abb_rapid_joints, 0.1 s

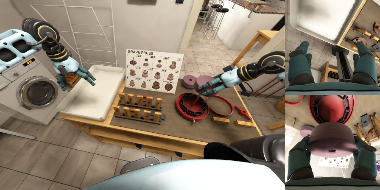R joints 94 117 -85 125 -80 70 77, 373 -444 1104, 45 17 -88, -34 94 0, 103, tips 19 -61 131, 19 58 132, -19 63 131, -19 -68 129. L joints 102 40 -91 84 -81 98 -46, 529 201 1129, 0 0 -100, 0 -100 0, 112, tips 19 66 131, 19 -66 131, -19 -66 131, -19 66 131. Torso joints 769. Base. Camera 127 -20 1462, 60 -15 -79, -25 -97 0
T_ROB_R: MoveAbsJ [93.9,117.4,-84.6,125.1,-80.1,70.3,77.2], vmax, fine, tool0;
T_ROB_R: g_MoveTo 102.8;
T_ROB_R: Set_thumb [19.2,-61.3,131.3];
T_ROB_R: Set_index [18.6,57.7,132.3];
T_ROB_R: Set_middle [-18.6,63.5,130.9];
T_ROB_R: Set_ring [-18.6,-67.8,129.5];
T_ROB_L: MoveAbsJ [102.2,40.3,-90.9,84.1,-81.4,97.9,-45.8], vmax, fine, tool0;
T_ROB_L: g_MoveTo 111.7;
T_ROB_L: Set_thumb [18.6,66.1,131.0];
T_ROB_L: Set_index [18.6,-66.1,131.0];
T_ROB_L: Set_middle [-18.6,-66.1,131.0];
T_ROB_L: Set_ring [-18.6,66.1,131.0];
Set_torso [769.0];
Set_base [0.0,0.0,0.0];

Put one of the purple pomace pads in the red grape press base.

T_ROB_R: MoveAbsJ [92.0,118.3,-89.3,125.9,-82.8,64.3,76.5], vmax, fine, tool0;
T_ROB_R: g_MoveTo 87.8;
T_ROB_R: Set_thumb [18.2,-35.2,135.2];
T_ROB_R: Set_index [18.6,11.6,131.3];
T_ROB_R: Set_middle [-18.6,12.4,131.9];
T_ROB_R: Set_ring [-18.6,-11.8,131.5];
T_ROB_L: MoveAbsJ [102.3,40.3,-90.8,83.9,-81.3,98.1,-45.8], vmax, fine, tool0;
Set_torso [767.5];
Set_base [0.1,0.1,0.0];
